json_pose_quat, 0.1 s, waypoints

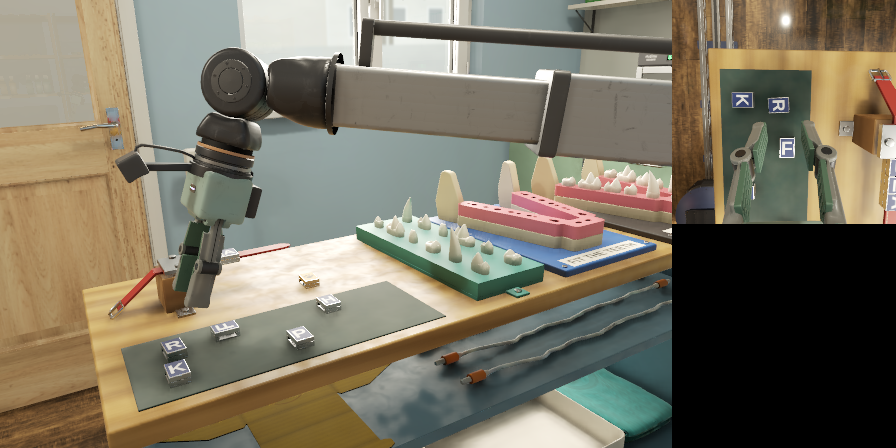R 752 -499 76, 34 -2 -94, 3 -100 4, 36. Base. Camera 870 63 306, -46 -84 -28, -87 49 -4
{"arm": {"position": [0.752, -0.499, 0.076], "rotation": [0.015, 0.985, 0.019, 0.172], "gripper": 0.036}, "base": [0.000, 0.000, 0.000]}

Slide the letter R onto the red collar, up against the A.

{"arm": {"position": [0.760, -0.494, 0.062], "rotation": [-0.001, 0.983, 0.020, 0.181]}}
